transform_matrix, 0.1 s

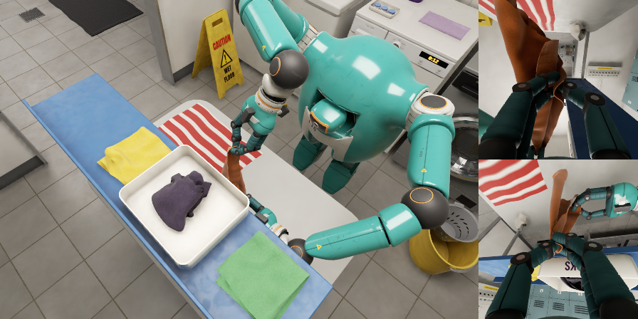R 534 -51 1221, 34 -21 -92, 25 96 -13, 0, tips 0 -5 145, 12 -1 144, -12 4 148. L 582 -23 1034, 1 -98 -17, 100 1 1, 0, tips 0 4 145, 12 -5 147, -12 -1 147. Base. Camera 846 239 1809, -41 -37 -83, -70 72 2
right matrix: -0.905 0.253 0.343 0.534 0.188 0.959 -0.212 -0.051 -0.382 -0.128 -0.915 1.221; gripper: 0.000; thumb: 0.000 -0.005 0.145; index: 0.012 -0.001 0.144; middle: -0.012 0.004 0.148
left matrix: 0.012 1.000 0.009 0.582 0.173 0.007 -0.985 -0.023 -0.985 0.013 -0.173 1.034; gripper: 0.000; thumb: 0.000 0.004 0.145; index: 0.012 -0.005 0.147; middle: -0.012 -0.001 0.147
base: 0.000 0.000 0.000

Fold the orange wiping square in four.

right matrix: -0.927 0.173 0.334 0.532 0.107 0.973 -0.206 -0.054 -0.360 -0.155 -0.920 1.219; thumb: 0.000 0.025 0.124; index: 0.012 -0.019 0.133; middle: -0.012 -0.023 0.131
left matrix: 0.010 1.000 0.012 0.579 0.216 0.010 -0.976 -0.015 -0.976 0.013 -0.216 1.035; thumb: 0.000 -0.026 0.124; index: 0.012 0.022 0.131; middle: -0.012 0.024 0.131
